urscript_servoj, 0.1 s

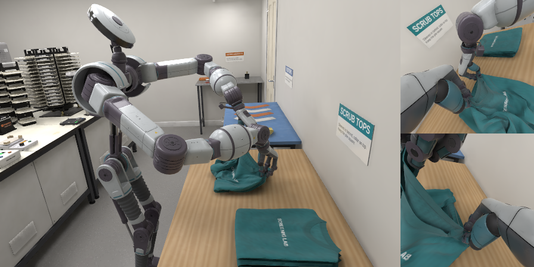R joints 68 35 -69 82 61 -62 7, 755 -117 93, -16 -12 -98, 78 59 -19, 0, tips 22 45 153, 31 64 155, 6 61 153. L joints 103 37 -110 105 66 -45 42, 669 16 221, -6 4 -100, -78 62 7, 0, tips 20 -51 153, 30 -62 155, 7 -58 152. Torso joints 558. Base. Camera 609 -1318 763, -13 93 -35, 99 11 -7
servoj([1.1804, 0.6054, -1.2112, 1.4394, 1.0724, -1.0869, 0.1226]) # right
rq_move(255) # right
set_thumb([0.022, 0.045, 0.153]) # right
set_index([0.031, 0.064, 0.155]) # right
set_middle([0.006, 0.061, 0.153]) # right
servoj([1.7985, 0.6457, -1.9144, 1.8389, 1.1551, -0.7881, 0.7296]) # left
rq_move(255) # left
set_thumb([0.020, -0.051, 0.153]) # left
set_index([0.030, -0.062, 0.155]) # left
set_middle([0.007, -0.058, 0.152]) # left
set_torso([0.558])
set_base([0.000, 0.000, 0.0000])

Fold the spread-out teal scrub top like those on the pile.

servoj([1.1834, 0.6284, -1.1979, 1.4692, 1.1284, -1.0776, 0.0256]) # right
set_thumb([0.025, 0.081, 0.137]) # right
set_index([0.028, 0.036, 0.142]) # right
set_middle([0.007, 0.053, 0.148]) # right
servoj([1.8230, 0.6657, -1.8966, 1.8770, 1.2186, -0.7545, 0.6062]) # left
set_thumb([0.026, -0.086, 0.136]) # left
set_index([0.028, -0.037, 0.142]) # left
set_middle([0.007, -0.051, 0.148]) # left
set_base([0.000, 0.000, -0.0001])
